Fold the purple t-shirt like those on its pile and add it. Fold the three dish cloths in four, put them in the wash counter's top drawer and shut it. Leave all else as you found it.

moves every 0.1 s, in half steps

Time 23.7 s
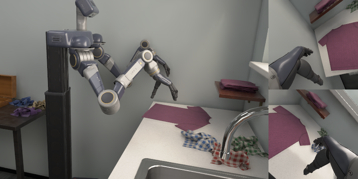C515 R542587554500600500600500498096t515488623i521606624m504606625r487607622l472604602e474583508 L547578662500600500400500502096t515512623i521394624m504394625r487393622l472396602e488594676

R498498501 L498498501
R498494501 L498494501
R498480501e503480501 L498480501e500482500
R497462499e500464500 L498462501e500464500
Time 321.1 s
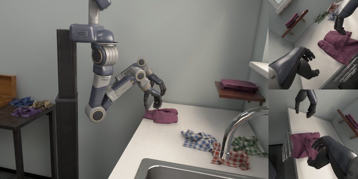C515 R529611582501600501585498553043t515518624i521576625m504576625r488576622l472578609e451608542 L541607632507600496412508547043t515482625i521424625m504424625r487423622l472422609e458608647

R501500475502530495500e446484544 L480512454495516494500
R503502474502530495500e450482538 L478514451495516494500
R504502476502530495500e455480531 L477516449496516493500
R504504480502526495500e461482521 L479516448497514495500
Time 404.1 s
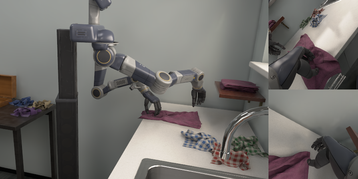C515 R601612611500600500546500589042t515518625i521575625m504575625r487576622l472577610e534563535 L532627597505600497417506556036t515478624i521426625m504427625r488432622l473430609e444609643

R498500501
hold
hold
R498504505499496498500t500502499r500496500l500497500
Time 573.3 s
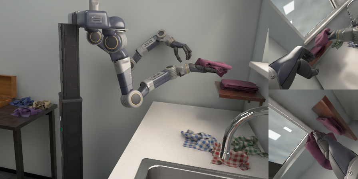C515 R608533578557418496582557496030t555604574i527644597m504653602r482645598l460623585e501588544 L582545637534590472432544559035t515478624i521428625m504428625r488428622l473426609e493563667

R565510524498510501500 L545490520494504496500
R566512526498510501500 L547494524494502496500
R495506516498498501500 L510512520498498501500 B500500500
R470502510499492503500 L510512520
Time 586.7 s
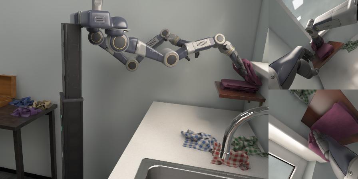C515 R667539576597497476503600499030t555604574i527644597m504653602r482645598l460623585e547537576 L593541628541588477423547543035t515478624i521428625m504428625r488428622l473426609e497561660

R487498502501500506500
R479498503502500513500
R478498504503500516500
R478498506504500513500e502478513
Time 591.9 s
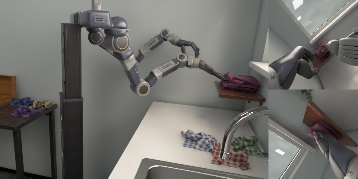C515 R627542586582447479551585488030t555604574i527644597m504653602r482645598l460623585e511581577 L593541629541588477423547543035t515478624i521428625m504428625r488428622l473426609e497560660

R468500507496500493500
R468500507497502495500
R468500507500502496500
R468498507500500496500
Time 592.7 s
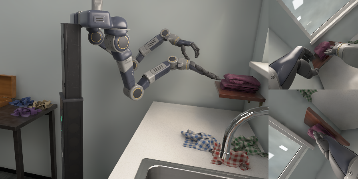C515 R614542589579442480557581486030t555604574i527644597m504653602r482645598l460623585e501586573 L593541629541588477423547543035t515478624i521428625m504428625r488428622l473426609e497560660

R474500506
R479498503
R486498503499500498500
R490498503
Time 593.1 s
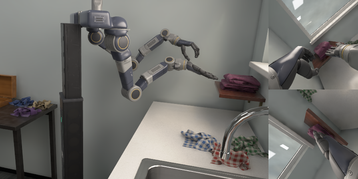C515 R610542590578440481558580485030t555604574i527644597m504653602r482645598l460623585e499587572 L593541629541588477423547543035t515478624i521428625m504428625r488428622l473426609e497560660

hold
hold
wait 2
Re493498517
Re484496530
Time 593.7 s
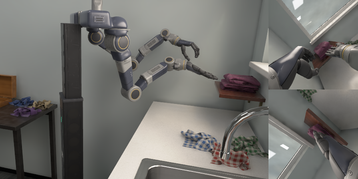C515 R610542589578440481558580485030t555604574i527644597m504653602r482645598l460623585e498587573 L593541629541588477423547543035t515478624i521428625m504428625r488428622l473426609e497560660

Re479494535
Re480492537
Re481490538
Re481490538
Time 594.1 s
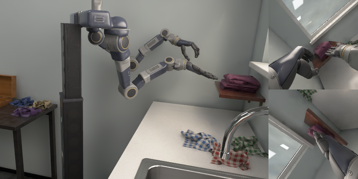C515 R610542590578440481558580485030t555604574i527644597m504653602r482645598l460623585e493586581 L593541629541588477423547543035t515478624i521428625m504428625r488428622l473426609e497560660

Re480486541
Re481484543
Re480480545
Re480478545
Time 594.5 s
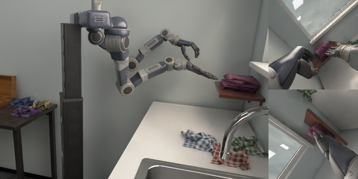C515 R610542590578440481558580485030t555604574i527644597m504653602r482645598l460623585e488583590 L593541629541588477423547543035t515478624i521428625m504428625r488428622l473426609e497560660

Re481474547
R496498497e482470549
Re483464551
Re484460550
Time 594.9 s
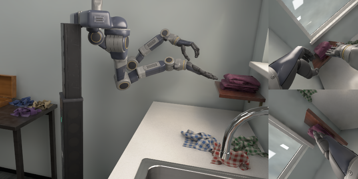C515 R610542590578440481558580485030t555604574i527644597m504653602r482645598l460623585e483577600 L593541629541588477423547543035t515478624i521428625m504428625r488428622l473426609e497560660

Re488458548
Re490458547
Re492456544
R497498499e496458538
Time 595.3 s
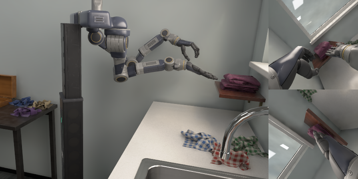C515 R610542590578440481558580485030t555604574i527644597m504653602r482645598l460623585e480567610 L593541629541588477423547543035t515478624i521428625m504428625r488428622l473426609e497560660

Re499462530
Re501466524
Re502470521
Re503478516
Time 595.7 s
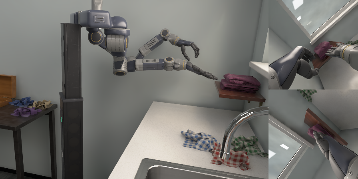C515 R610542590578440481558580485030t555604574i527644597m504653602r482645598l460623585e479560616 L593541629541588477423547543035t515478624i521428625m504428625r488428622l473426609e497560660

R497498499 L497500499500498500500
R496498500496498500500 L496500500
R496496502494498501500 L494502501
R495494503492496502500 L492502502
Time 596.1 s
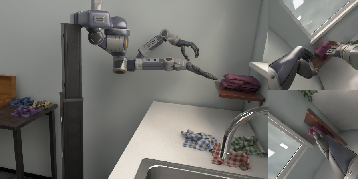C515 R610542590578440483558580484030t555604574i527644597m504653602r482645598l460623585e479558617 L593542629541588477423547543035t515478624i521428625m504428625r488428622l473426609e496561660

R494492505489494501500 L492504502501500502500
R493492504485494501500 L490506503
R493490504483492502500 L488508503502498504500
R492490506481490503500 L488510503
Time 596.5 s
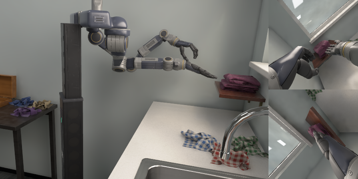C515 R609540592579439494558578479030t555604574i527644597m504653602r482645598l460623585e478555619 L591543630540589478422545542035t515478624i521428625m504428625r488428622l473426609e495562661

R491488509478490504500 L487512504502498504500
R492488511475490503500 L485514505
R489486510472488502500e501476511 L484514503504500503500
R489488510470486503500e501476511 L482516504504498503500
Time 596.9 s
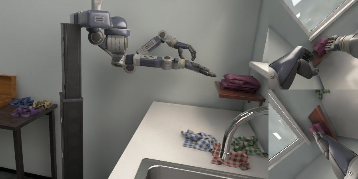C515 R607538595581442511558575469030t555604574i527644597m504653602r482645598l460623585e477548622 L588546631538590480420543542035t515478624i521428625m504428625r488428622l473426609e494564661

R491488509469486504500e505474511 L483516506502498504500
R491488509467484505500e507476510 L483516506503498505500
R491488509467484505500e511476508 L483516506503498505500
R492492506469486504500 L482516504503498505500
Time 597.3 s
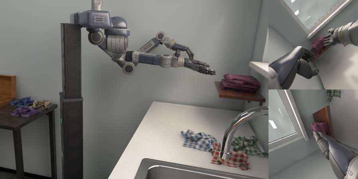C515 R606536598580451534560568458030t555604574i527644597m504653602r482645598l460623585e477542625 L585550633535592482418539542035t515478624i521428625m504428625r488428622l473426609e491567662

R491492504469486504500 L482516504502498504500
R491490504469484504500 L484516503502498504500
R490492503469484504500 L484516503503498505500
R491494500469486504500 L483516502
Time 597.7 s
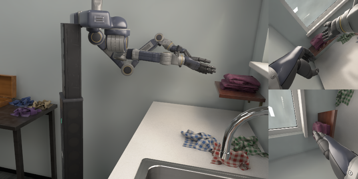C515 R604535600576464553563559450030t555604574i527644597m504653602r482645598l460623585e480539625 L581554634532593484416536541035t515478624i521428625m504428625r488428622l473426609e489569662

R493494499469486504500 L483518502502498504500
R493494499469484504500 L481516503503498505500
R493496499467484505500 L481516503503500505500
R493500499467486505500 L482518504502500504500
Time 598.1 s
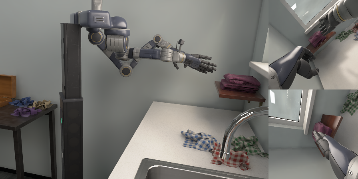C515 R603535601570482569567548444030t555604574i527644597m504653602r482645598l460623585e484539625 L578558635529595486415533541035t515478624i521428625m504428625r488428622l473426609e487572662

R493502499469486504500 L482518504502498504500
R491502500469486504500 L481518503503498505500
R493502499469486504500 L483518502503500505500
R493506499467484505500 L483518502502500504500
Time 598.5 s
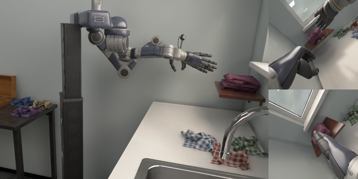C515 R601537602563502578572537441030t555604574i527644597m504653602r482645598l460623585e488541624 L574562636526596487413529540035t515478624i521428625m504428625r488428622l473426609e484574662

R493506499467484505500 L483518502502498504500
R494506501469486504500 L483518502503498505500
R494506501469486504500 L483516502503498505500
R496506500467486505500 L484516503
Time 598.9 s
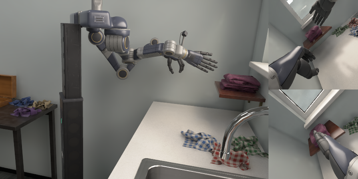C515 R600540602553524581577525442030t555604574i527644597m504653602r482645598l460623585e493544622 L571567636523597489412525540035t515478624i521428625m504428625r488428622l473426609e481576662

R496504502467484505500 L486516503502500504500
R498504501469484504500e526500494 L486516503503500505500
R498504501469486504500 L487514502503498505500
R498502501469486504500 L489512501502498504500
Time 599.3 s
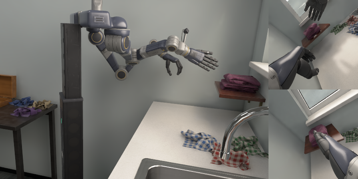C515 R599542602543546578583514446030t555604574i527644597m504653602r482645598l460623585e498544621 L568570637520598491411522539035t515478624i521428625m504428625r488428622l473426609e479578662

R500502500467486505500 L489512501502500504500
R501502497468486507500 L489514501
R501502497468486507500 L491514500501498502500
R500500496469486504500 L491512500501498502500
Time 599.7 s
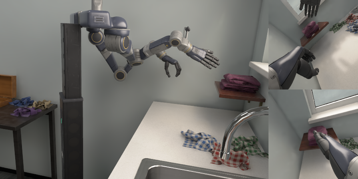C515 R599543602532566568588506453030t555604574i527644597m504653602r482645598l460623585e503545619 L566574638518598492410520539035t515478624i521428625m504428625r488428622l473426609e477579662

R502500495469486504500 L491510500
R503502492468486507500 L489510501501500502500
R502502490468486507500 L489510501502498504500
R502502490467486505500 L492510502
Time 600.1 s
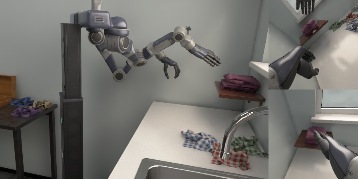C515 R600545599522582553592499462030t555604574i527644597m504653602r482645598l460623585e508545617 L565576638516598493409518538035t515478624i521428625m504428625r488428622l473426609e476580661

R504502489467486505500 L494510501
R504502489470488506500e520496490 L494510501501498502500
R505502487470488506500e518496491 L493510499
R503502488470488506500e516496492 L493510499501500502500
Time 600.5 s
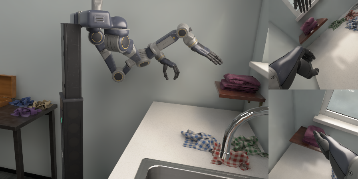C515 R601546596514593533596495472030t555604574i527644597m504653602r482645598l460623585e513544614 L564579638515599493409517537035t515478624i521428625m504428625r488428622l473426609e474581661

R504502489473488504500 L494508501501500502500
R504502489475488503500 L496506500
R504502489478490504500 L496504500501498502500
R504500489481492503500 L497504499
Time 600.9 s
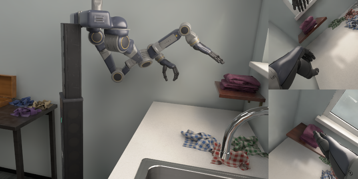C515 R602547593509598515598494481030t555604574i527644597m504653602r482645598l460623585e515545613 L563580638514599494408515537035t515478624i521428625m504428625r488428622l473426609e473582661

R502500490486494503500 L497502499
R501502493487494502500 L497502499
R500500496489496501500 L497500499503500501500
R500500496492498502500 L497502499
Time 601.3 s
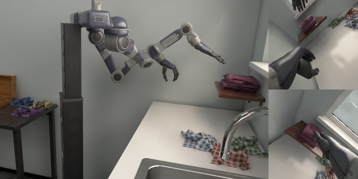C515 R603547592507600505599494486030t555604574i527644597m504653602r482645598l460623585e517545611 L563581638513599495408514537035t515478624i521428625m504428625r488428622l473426609e473582661

R498500496494498501500 L497500499500500500500
R499498498
hold
R497498499
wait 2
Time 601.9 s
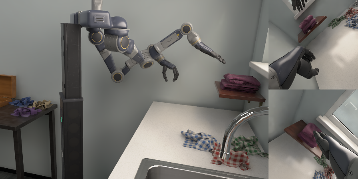C515 R603547591506600503599494487030t555604574i527644597m504653602r482645598l460623585e517545611 L563581638513599495408514537035t515478624i521428625m504428625r488428622l473426609e473582661

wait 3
L499500498
hold
hold
R502502499 L497498499
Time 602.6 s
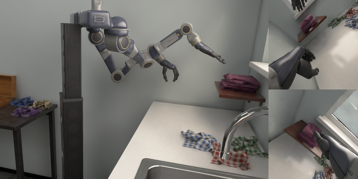C515 R603547591506600503599494487030t555604574i527644597m504653602r482645598l460623585e517545611 L563581638513599495408514537035t515478624i521428625m504428625r488428622l473426609e473582661

R507506501499500498500
R515510504497500495500 L497498499
R524514504498502492500
R533520504497504490500
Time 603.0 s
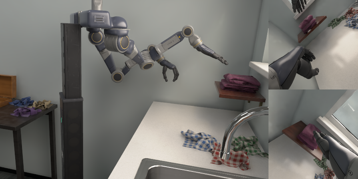C515 R608550592510599501599490486030t555604574i527644597m504653602r482645598l460623585e517547610 L563581638513599495408514537035t515478624i521428625m504428625r488428622l473426609e473582661

R538524506497504490500
R542524504497504488500
R542524504497504488500
R542522504497504488500
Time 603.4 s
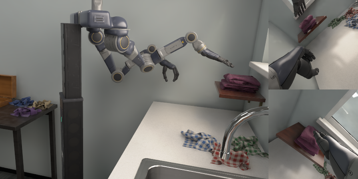C515 R618556593518598498597482484030t555604574i527644597m504653602r482645598l460623585e518551607 L563581638513599495408514537035t515478624i521428625m504428625r488428622l473426609e473582661

R541522502497504488500
R542520499497502488500
R542520499497502488500e510506488
R544520499497504490500e514500488
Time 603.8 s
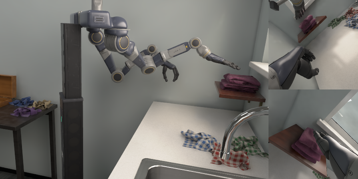C515 R629561593525597495595474482030t555604574i527644597m504653602r482645598l460623585e520553604 L563581638513599495408514537035t515478624i521428625m504428625r488428622l473426609e473582661

R544518499498504492500e519498484
R545518496498504492500e523494482
R545518496499504494500
R544516494499504494500
